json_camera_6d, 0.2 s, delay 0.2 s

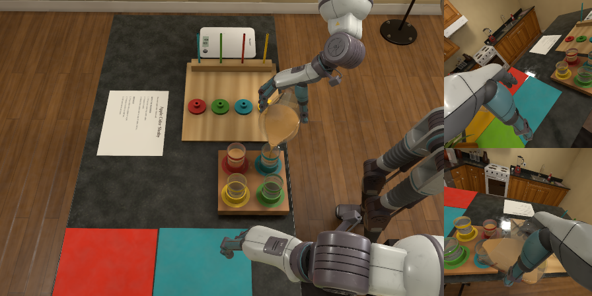R 179 -109 1194, -11 75 66, -94 -30 18, 104, tips 21 -11 153, 30 115 155, 6 113 155. L 87 235 835, 0 53 84, 90 36 -23, 119, tips 21 14 152, 30 -130 154, 6 -130 154. Base. Camera 1125, 1 -54 -84
{"right": {"position": [0.179, -0.109, 1.194], "rotation": [-0.332, 0.597, -0.730, -0.937, -0.296, 0.184], "gripper": 0.104, "thumb": [0.021, -0.011, 0.153], "index": [0.030, 0.115, 0.155], "middle": [0.006, 0.113, 0.155]}, "left": {"position": [0.087, 0.235, 0.835], "rotation": [0.429, -0.763, 0.483, 0.903, 0.363, -0.229], "gripper": 0.119, "thumb": [0.021, 0.014, 0.152], "index": [0.030, -0.130, 0.154], "middle": [0.006, -0.130, 0.154]}, "base": [0.000, 0.000, 0.000]}

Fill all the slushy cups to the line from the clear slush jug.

{"right": {"position": [0.180, -0.110, 1.193], "rotation": [-0.332, 0.598, -0.730, -0.937, -0.296, 0.184], "gripper": 0.089, "thumb": [0.023, 0.020, 0.158], "index": [0.030, 0.087, 0.155], "middle": [0.006, 0.103, 0.155]}, "left": {"position": [0.088, 0.235, 0.835], "rotation": [0.429, -0.763, 0.484, 0.903, 0.363, -0.228], "gripper": 0.119, "thumb": [0.021, 0.014, 0.152], "index": [0.030, -0.130, 0.154], "middle": [0.006, -0.130, 0.154]}, "base": [0.000, 0.000, 0.000]}
